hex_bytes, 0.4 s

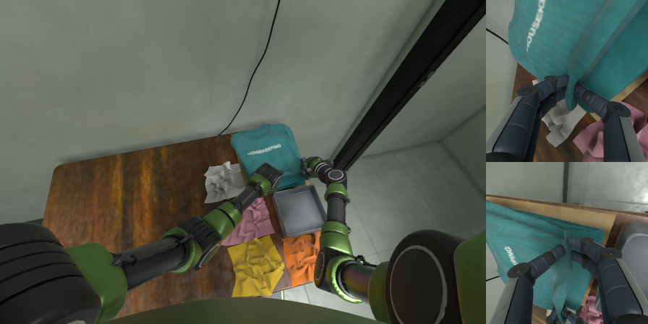R 280 917 483, -16 91 37, 36 40 -84, 3, tips 0 -11 144, 12 9 147, -12 10 146. L 68 920 444, -25 74 62, 49 65 -58, 2, tips 0 15 144, 12 -4 146, -12 -4 148. Base. Head 0 60. Camera 1008, 0 87 50, 100 0 0

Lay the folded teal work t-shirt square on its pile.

7F883B8127EF8067FAFFF8008008008008008008008008007E98358027E97FC804FFF800800800800800800800800800800800800800800
